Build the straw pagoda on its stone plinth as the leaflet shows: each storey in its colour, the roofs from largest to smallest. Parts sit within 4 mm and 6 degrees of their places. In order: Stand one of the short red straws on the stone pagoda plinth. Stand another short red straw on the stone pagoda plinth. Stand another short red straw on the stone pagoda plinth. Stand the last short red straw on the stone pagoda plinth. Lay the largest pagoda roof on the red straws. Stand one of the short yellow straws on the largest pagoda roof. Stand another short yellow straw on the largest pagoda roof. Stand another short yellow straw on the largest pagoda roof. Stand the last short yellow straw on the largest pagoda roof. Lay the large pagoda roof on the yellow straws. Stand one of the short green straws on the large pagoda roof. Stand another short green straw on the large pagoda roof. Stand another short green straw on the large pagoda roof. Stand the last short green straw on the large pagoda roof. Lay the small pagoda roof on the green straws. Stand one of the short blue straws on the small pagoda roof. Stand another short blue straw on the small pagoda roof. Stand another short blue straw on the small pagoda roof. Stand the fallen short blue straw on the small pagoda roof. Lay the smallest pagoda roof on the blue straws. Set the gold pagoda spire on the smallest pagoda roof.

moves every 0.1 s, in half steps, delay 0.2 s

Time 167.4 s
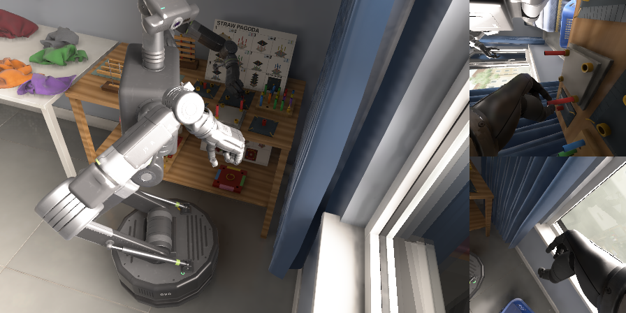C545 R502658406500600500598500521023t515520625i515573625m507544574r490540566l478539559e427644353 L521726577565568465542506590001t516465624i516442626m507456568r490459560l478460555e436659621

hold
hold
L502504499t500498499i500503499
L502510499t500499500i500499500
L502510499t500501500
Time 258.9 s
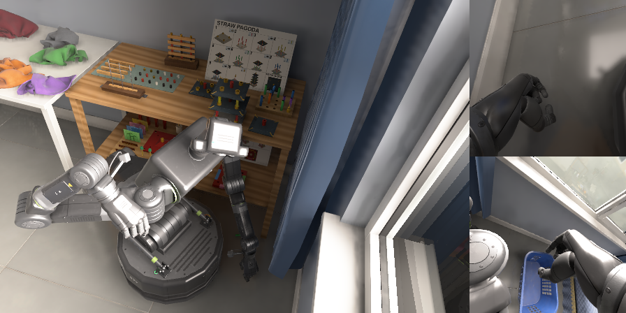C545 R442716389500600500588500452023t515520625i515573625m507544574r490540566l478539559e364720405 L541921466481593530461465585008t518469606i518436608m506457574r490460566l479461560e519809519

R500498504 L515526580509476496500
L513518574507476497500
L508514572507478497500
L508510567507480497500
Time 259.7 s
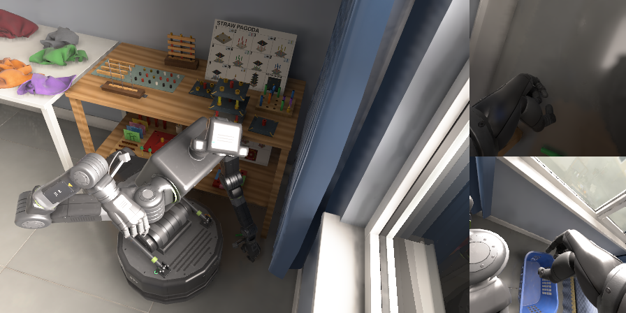C545 R442716389500600500588500452023t515520625i515573625m507544574r490540566l478539559e364721405 L545929496474590534435458563008t518469606i518436608m506457574r490460566l479461560e516809526

hold
hold
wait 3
L497498499
hold
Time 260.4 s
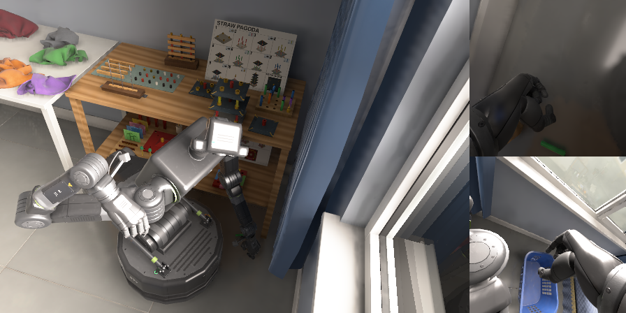C545 R442716389500600500588500452023t515520625i515573625m507544574r490540566l478539559e364721405 L545929499474591534433458562008t518469606i518436608m506457574r490460566l479461560e514809528

hold
hold
Lt495493507l501501504
Lt495492507l501499507
Lt496491506l499499507
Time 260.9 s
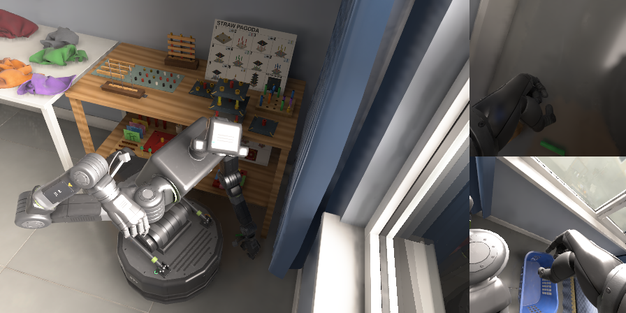C545 R442716389500600500588500452023t515520625i515573625m507544574r490540566l478539559e364721405 L545929499474591534433458562008t517469607i518436608m506457574r490460566l479461560e514809528

Lt500487503l498499507
Lt501488502l498498507
Lt501492502l499497507
Lt500498503l500496507
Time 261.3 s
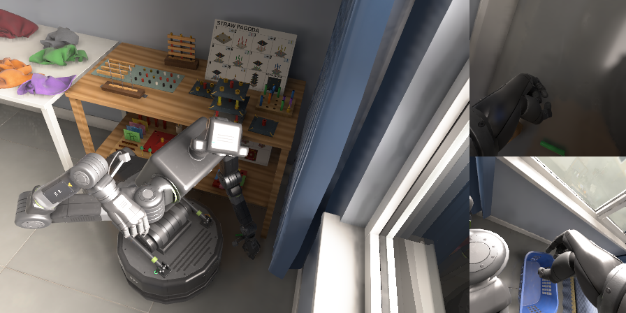C545 R442716389500600500588500452023t515520625i515573625m507544574r490540566l478539559e364721405 L545929499474591534433458562000t513456615i518436608m506457574r490460567l477461569e514809528

Lt499501503l500496507
Lt499502503l500495507
Lt499502503l500494506
Lt499502502l500494506
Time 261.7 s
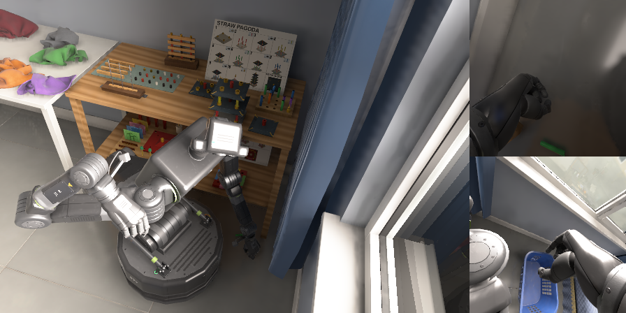C545 R442716389500600500588500452023t515520625i515573625m507544574r490540566l478539559e364721405 L545929499474591534433458562000t513453618i518436608m506457574r490460567l476456578e514809528

Lt499502502l500493506
L501500502500498500500t500502502l501493506
L499500509502496499500t500502502l501492505
L497500514502496499500t500502501l500492505
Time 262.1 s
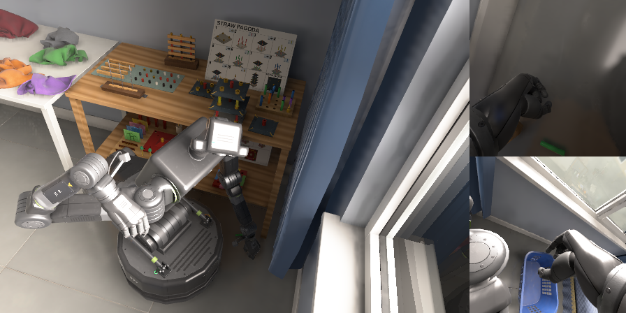C545 R442716389500600500588500452023t515520625i515573625m507544574r490540566l478539559e364721405 L545929499474591534433458562000t512455621i518436608m506457574r490460567l476449586e514809528

L495500521502494499500t499502501l500491504
L497500525502492499500l500491504
L495500527502490499500l500491503
L494500528502490499500t500501500l500493503
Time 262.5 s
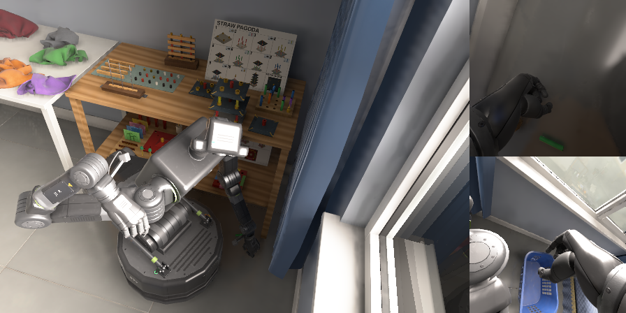C545 R442716389500600500588500452023t515520625i515573625m507544574r490540566l478539559e364721405 L544929502473590534431457558000t511458623i518436608m506457574r490460567l475439592e513809529

L492500531502490499500l501495503
L490502530504490499500l501497502
L489502532504488499500l501497502
L485504534504488499500l500497502
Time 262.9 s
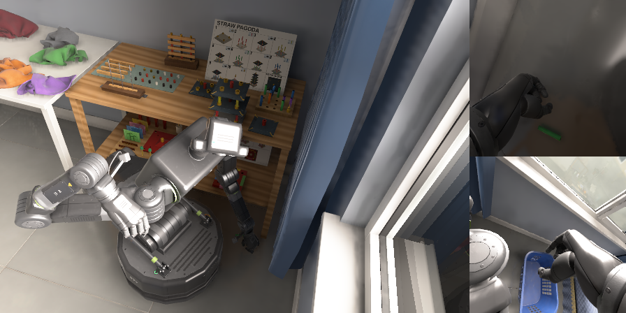C545 R442716389500600500588500452023t515520625i515573625m507544574r490540566l478539559e364721405 L543930508471590533427457552000t511459623i518436608m506457574r490460567l475430597e511809531

L487504533504488499500l500497502
L482504532504488499500l500497502
L482504532504488499500l500496502
L482504532504488499500l500496502
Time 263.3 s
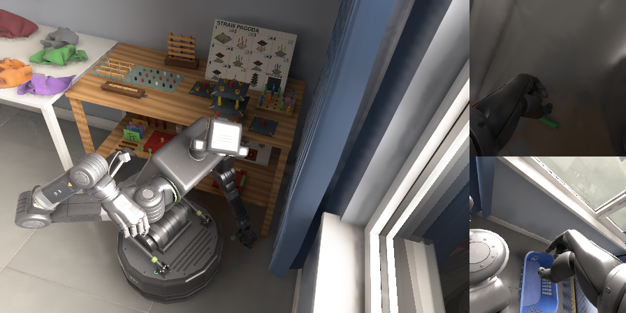C545 R442716389500600500588500452023t515520625i515573625m507544574r490540566l478539559e364721405 L540931515469589533422456545000t511459623i518436608m506457574r490460567l475426599e507808533

L482504530502488499500l500496502
L483504528502488499500l500496501
L482506526504488499500l499496501
L481506524504490499500l499496501
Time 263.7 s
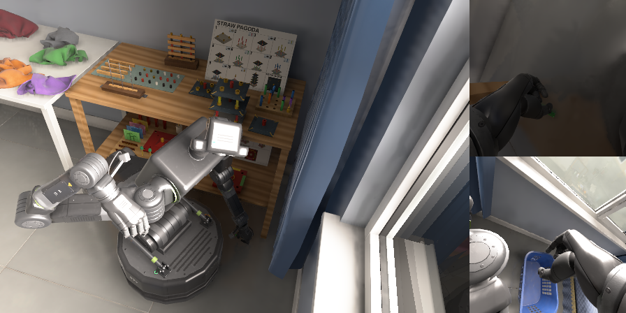C545 R442716389500600500588500452023t515520625i515573625m507544574r490540566l478539559e364721405 L536931521467589532418456537000t511459623i518436608m506457574r490460567l475421602e504808534

L483506523504492499500
L486506520501492497500l500497501
L487504518502492499500l500497501
L490504514502494499500l500497501
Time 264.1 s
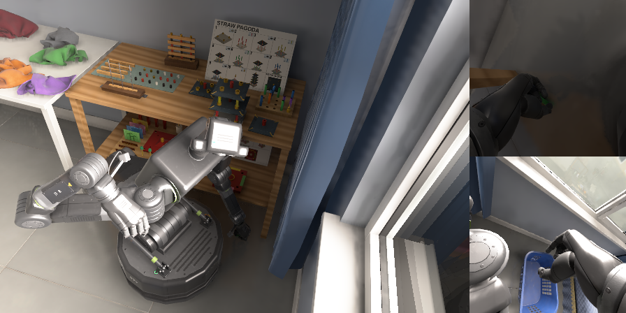C545 R442716389500600500588500452023t515520625i515573625m507544574r490540566l478539559e364721405 L532933526466588532415456530000t511459623i518436608m506457574r490460567l474417603e501808533

L495502508l500496501
L496500501500498500500l500496500
Ll499496500
Ll499496500
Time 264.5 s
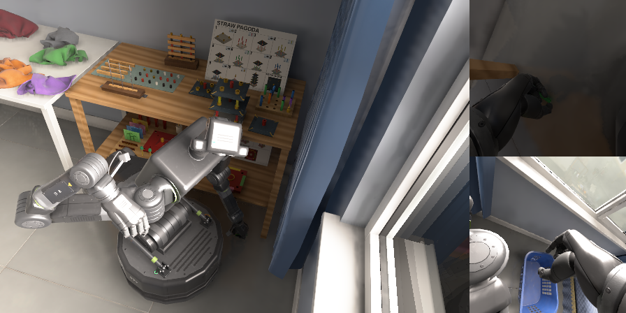C545 R442716389500600500588500452023t515520625i515573625m507544574r490540566l478539559e364721405 L531934529465588531414456526000t511459623i518436608m506457574r490460567l474412604e500808532

Ll500505503
Ll501502502
Ll497489496
Ll497488496
Ll497488496
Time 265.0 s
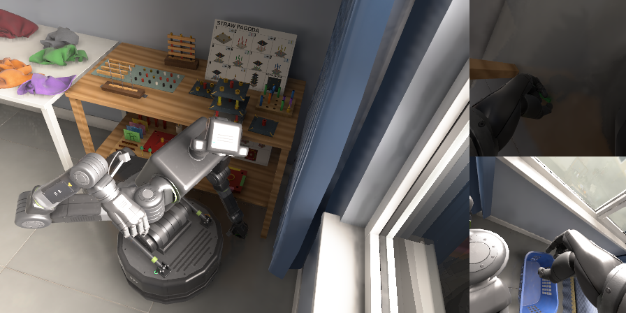C545 R442716389500600500588500452023t515520625i515573625m507544574r490540566l478539559e364721405 L530934529465588531414456526000t511459623i518436608m506457574r490460567l473412606e500808532

Ll497491496
Ll498491496
Ll498492495
Ll499494496
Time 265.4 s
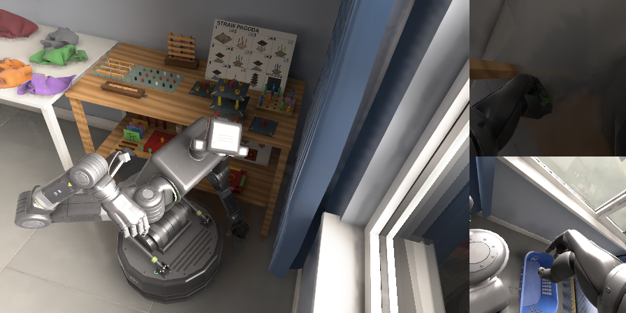C545 R442716389500600500588500452023t515520625i515573625m507544574r490540566l478539559e364721405 L530934529465588531414456526000t511459623i518436608m506457574r490460567l470396601e500808532

Ll499495497
hold
Ll499497498
hold
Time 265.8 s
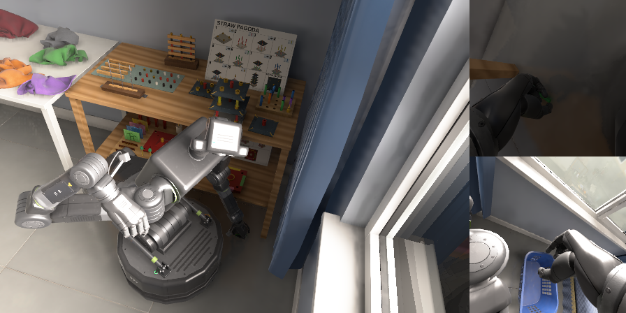C545 R442716389500600500588500452023t515520625i515573625m507544574r490540566l478539559e364721405 L530934529465588531414456526000t511459623i518436608m506457574r490460567l467387596e500808532

hold
hold
L503500501
hold
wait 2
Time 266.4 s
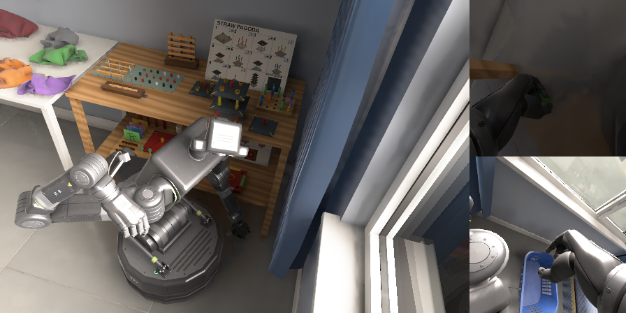C545 R442716389500600500588500452023t515520625i515573625m507544574r490540566l478539559e364721405 L531934529465588531414456526000t511459623i518436608m506457574r490460567l467384594e500808532

L501504502499502498500t501500500l499499499
L501510504499504496500
L501514502
L500512500l500499499
L500512500
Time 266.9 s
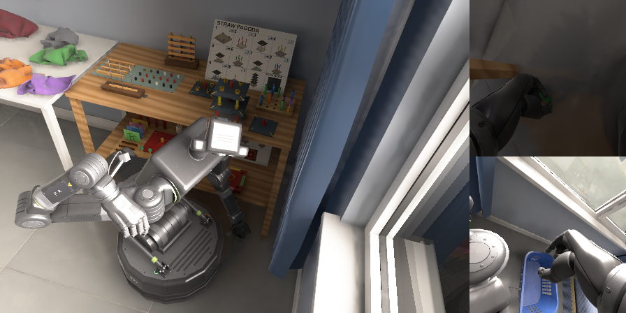C545 R442716389500600500588500452023t515520625i515573625m507544574r490540566l478539559e364721405 L531935529466589531414458527000t512459623i518436608m506457574r490460567l466384593e501809531

L500510500
L501508497
L500506500
L500504500
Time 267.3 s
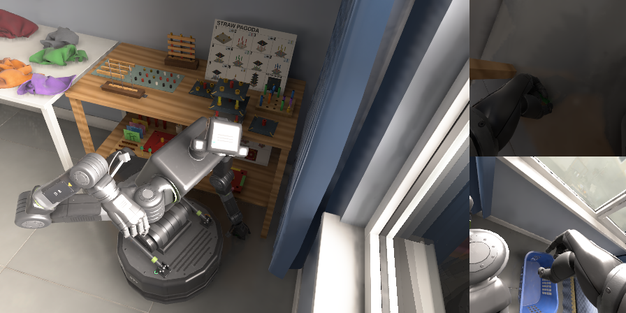C545 R442716389500600500588500452023t515520625i515573625m507544574r490540566l478539559e364721405 L531937529467589531414458527000t512459623i518436608m506457574r490460567l466384593e505810526

L500504500
hold
L502502499
hold
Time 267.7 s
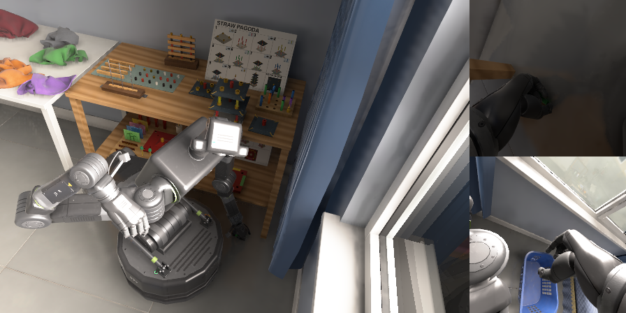C545 R442716389500600500588500452023t515520625i515573625m507544574r490540566l478539559e364721405 L531939529467589531413458527000t512460623i518437608m506457574r490460567l466384593e508810523

hold
L499500503t501496499
hold
L499500503498502501500
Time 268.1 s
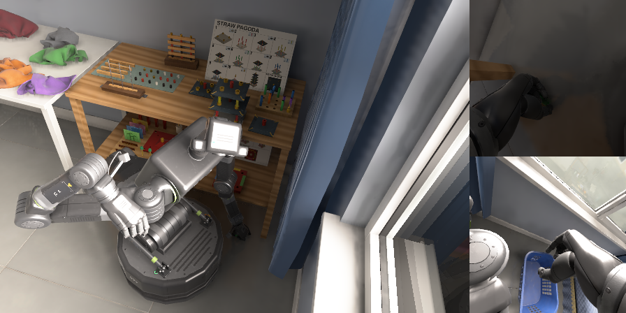C545 R442716389500600500588500452023t515520625i515573625m507544574r490540566l478539559e364721405 L532939529466589531414458527000t511462624i518438607m506457574r490460567l466384593e510810522

hold
hold
hold
hold
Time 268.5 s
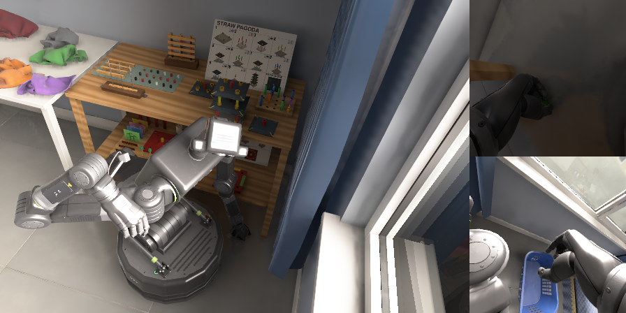C545 R442716389500600500588500452023t515520625i515573625m507544574r490540566l478539559e364720405 L532939529466589531414458528000t511462624i518438607m506457574r490460567l466384593e510810522

Lt497504500l502502502
Lt498502500
Ll501502502
Li500499500l500502502
hold
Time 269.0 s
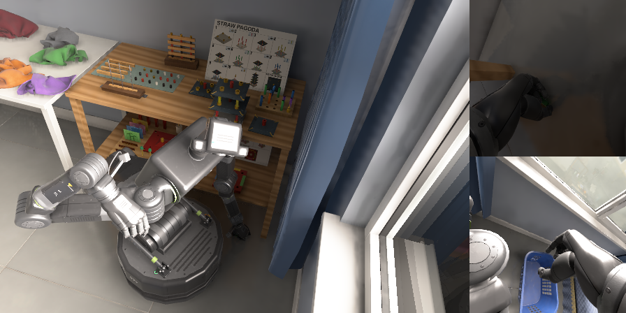C545 R442716389500600500588500452023t515520625i515573625m507544574r490540566l478539559e365721405 L532939529467589531414458528002t510464624i518438607m506457574r490460567l468386595e510810523

Ll501502502
Li500499501
Ll501502501
hold
Ll500501501
Ll500501501
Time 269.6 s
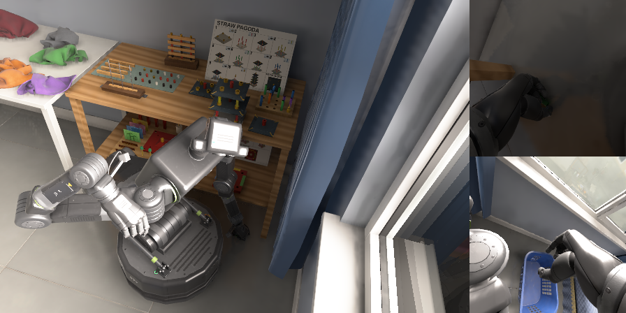C545 R442716389500600500588500452023t515520625i515573625m507544574r490540566l478539559e364721405 L532939529467589531414458528002t509464624i518438607m506457574r490460567l469389598e509810523

hold
hold
Ll501501501
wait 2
Ll500501501
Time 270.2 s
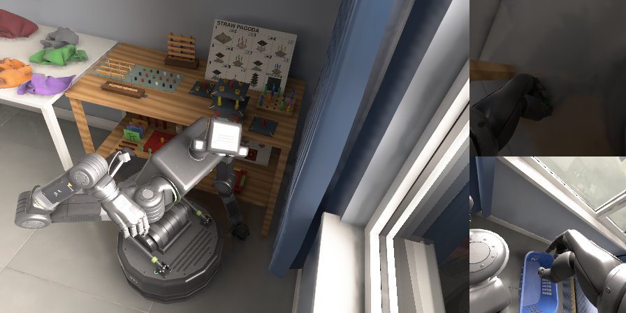C545 R442716389500600500588500452023t515520625i515573625m507544574r490540566l478539559e364721405 L532939529467589531414458528002t509464624i518438607m506457574r490460567l469391599e509810523

Ll500502501
Ll500502501
hold
Ll500501501
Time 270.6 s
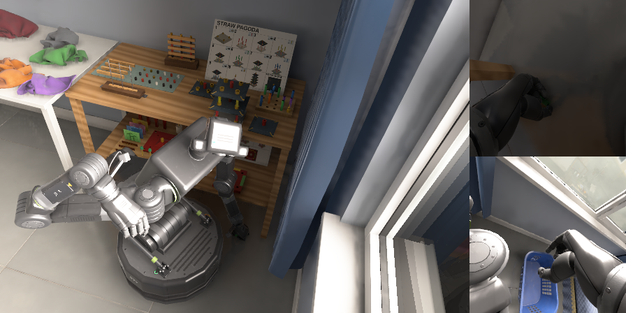C545 R442716389500600500588500452023t515520625i515573625m507544574r490540566l478539559e364721405 L532939529467589531414458528002t509464624i518438607m506457574r490460567l470392600e509810523

hold
hold
Ll501501501
L503500501499496498500t500501500
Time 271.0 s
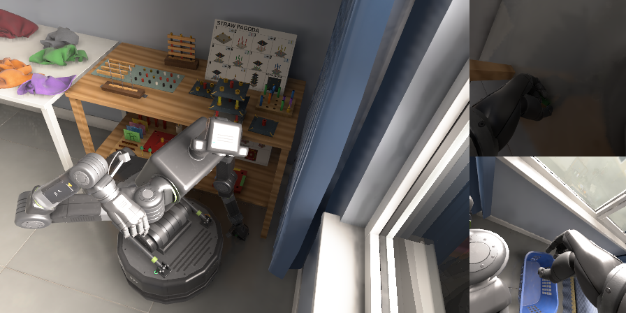C545 R442716389500600500588500452023t515520625i515573625m507544574r490540566l478539559e364721405 L532939529467589531414458528002t509464624i518438607m506457574r490460567l469394601e509810523

L506500500499492496500t499501500l502501501e507500480
L500502496497490497500t499501500
L495502493t499501500
hold
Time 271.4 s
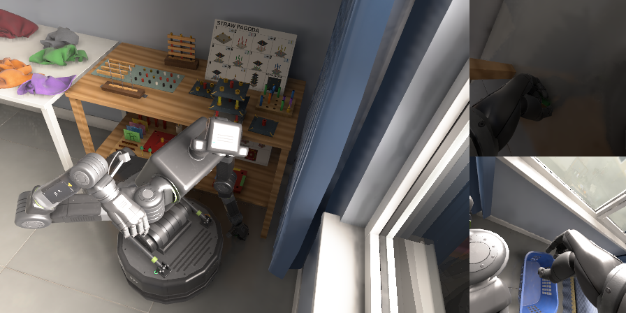C545 R442716389500600500588500452023t515520625i515573625m507544574r490540566l478539559e364721405 L532939529468590529412460526003t509465624i518438607m506457574r490460567l470394602e510810521

hold
Li500501500l500499499
hold
Lt499500500
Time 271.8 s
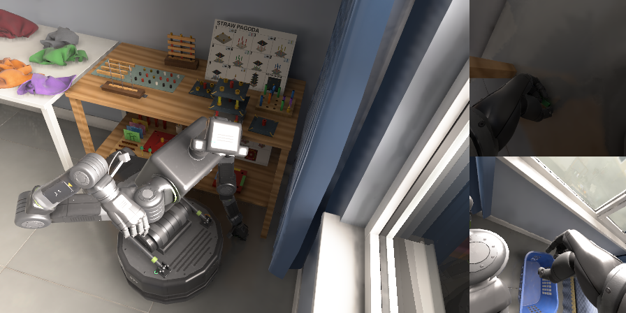C545 R442716389500600500588500452023t515520625i515573625m507544574r490540566l478539559e364720405 L532939528468591527411461524005t509467624i518437607m506457574r490460567l471396602e510810519

hold
hold
Ll500503502
Lt499500500l499503502
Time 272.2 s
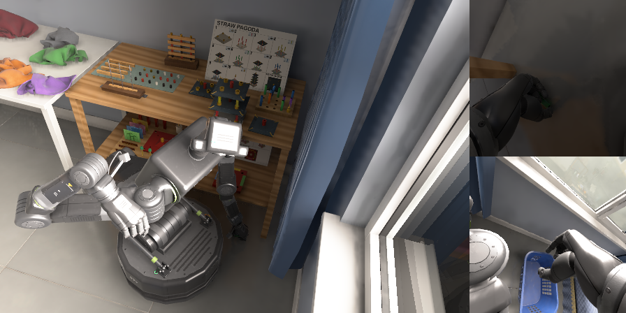C545 R442716389500600500588500452023t515520625i515573625m507544574r490540566l478539559e364721405 L532939528468591527411461524006t508468624i518438607m506457574r490460567l472397603e510810519

hold
hold
Lt499500500l501500500
hold
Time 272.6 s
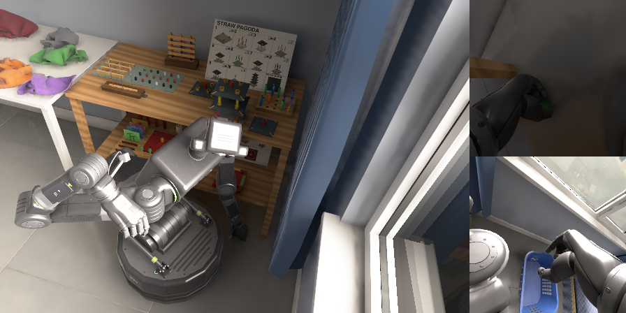C545 R442716389500600500588500452023t515520625i515573625m507544574r490540566l478539559e364721405 L532939528468591527411461524007t508469625i518438607m506457574r490460567l471399604e510810519

hold
hold
hold
L499500503
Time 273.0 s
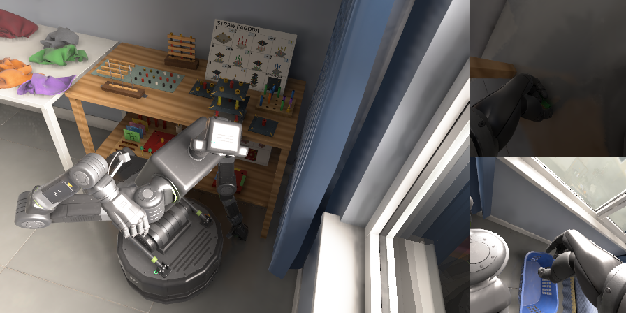C545 R442716389500600500588500452023t515520625i515573625m507544574r490540566l478539559e364721405 L532939528468591527411461524007t507470625i518438607m506457574r490460567l471399604e510810519

L500498504e490500512
L503494507502500499500e480498527
L499492503t499500500l500501501e478496538
L499490498e480494537
L495488498t499501500l499502501e480494537
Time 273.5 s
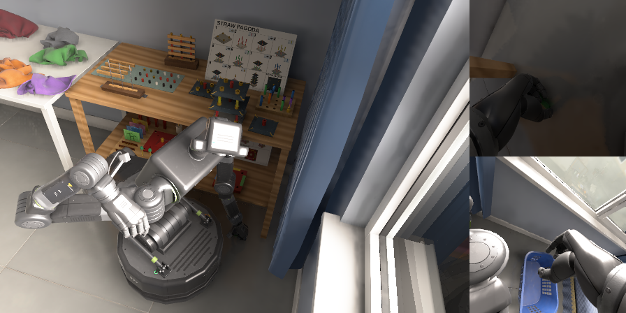C545 R442716389500600500588500452023t515520625i515573625m507544574r490540566l478539559e364721405 L532939529468590528411461524007t507470625i518438607m506457574r490460567l471399604e508810522

L497484499e478492538
L497482499499500503500e477492536
L497480499t499500500e479492534
L500482500t498501500l500502501e482492530
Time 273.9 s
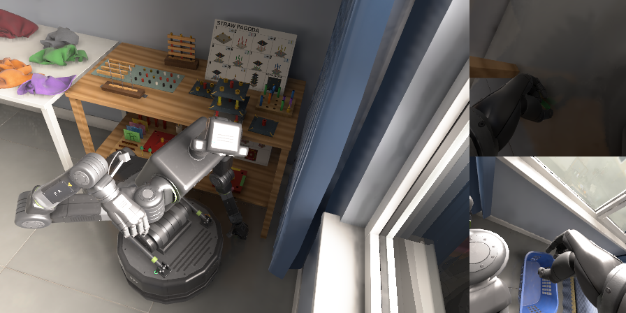C545 R442716389500600500588500452023t515520625i515573625m507544574r490540566l478539559e364720405 L532936528468590528411461524009t506471625i518438607m506457574r490460567l470400605e504809530

L500488500e490494519
Lt499501500l500503501
hold
Ll499501501
